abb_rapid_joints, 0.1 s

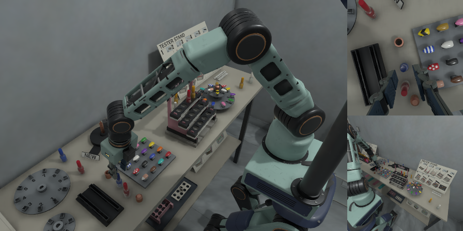R joints -55 36 -10 96 -6 40 52, 448 382 103, 23 -1 -97, 0 -100 1, 33. Torso joints 313. Base. Camera -21 687 796, 46 -60 -65, -79 -61 0
MoveAbsJ [-54.8,35.9,-10.2,96.0,-6.4,39.9,51.8], vmax, fine, tool0;
g_MoveTo 32.9;
Set_torso [312.8];
Set_base [0.0,0.0,0.0];

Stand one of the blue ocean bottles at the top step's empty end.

MoveAbsJ [-54.7,36.1,-10.2,96.1,-6.4,39.2,51.8], vmax, fine, tool0;
Set_base [-0.2,0.2,0.0];
